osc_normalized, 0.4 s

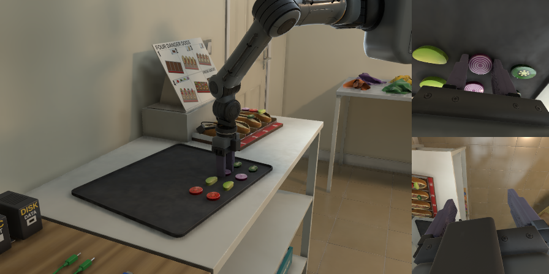R 391 -158 523, 0 0 -100, -50 -87 0, 94. L 74 617 18, 0 1 -100, 64 -77 -1, 42. Base. Camera -1037 1004 529, 91 -26 -32, -28 -96 0

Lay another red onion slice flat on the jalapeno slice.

[0.000, 0.000, 0.000, 0.000, 0.000, 0.000, -1.00, 0.000, 0.000, 0.050, -0.014, 0.004, 0.002, 0.17, 0.000, 0.000, 0.000]
